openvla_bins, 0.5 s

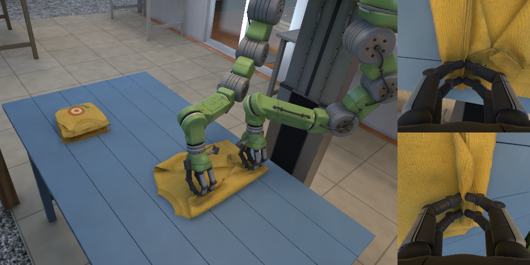R 12 198 1012, 13 93 34, 64 19 -74, 0, tips 18 -8 144, 18 8 143, -18 7 143, -18 -8 143. L 204 127 1152, 2 88 47, -65 -35 68, 0, tips 18 8 144, 18 -6 143, -18 -9 143, -18 5 142. Base. Camera 775, 10 -81 -58

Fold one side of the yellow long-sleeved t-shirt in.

128 129 128 128 128 128 0 128 128 128 128 128 128 128 128 128 128 128 128 128 128 128 128 128 128 0 128 128 128 128 128 128 128 128 128 128 128 128 128 128 128
